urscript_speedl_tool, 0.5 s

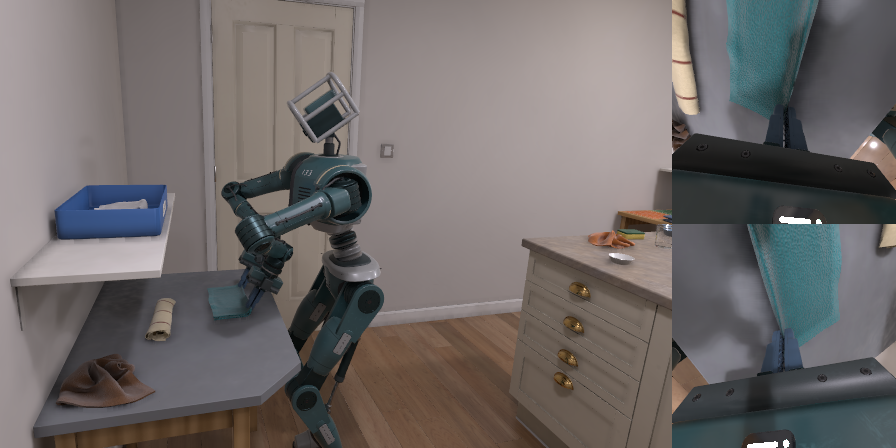R -323 640 1603, -47 87 -16, -83 -50 -26, 4. L -260 638 1419, -47 87 -16, 82 50 27, 4. Base. Camera 1426, 1 24 97, 100 -4 0

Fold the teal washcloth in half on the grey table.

speedl(in_tool([-0.001, -0.005, -0.007, 0.06, 0.00, 0.00]), a=5) # right
rq_move(212) # right
speedl(in_tool([0.000, 0.004, -0.005, -0.06, 0.02, -0.01]), a=5) # left
rq_move(213) # left
set_base([0.000, 0.000, 0.000])
